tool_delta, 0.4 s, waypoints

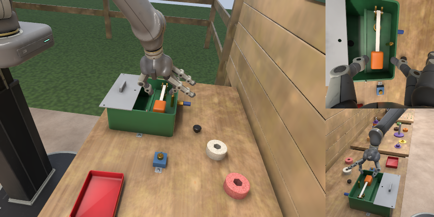R 18 401 693, 18 94 28, 98 -14 -14, 60, tips 0 -43 176, 30 125 157, 0 41 178, -30 123 158. Base. Camera 565, 4 58 82, 100 -6 0

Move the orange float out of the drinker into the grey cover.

R490495532499500501501t500500500i500500501m500500500r500502499 B500500500
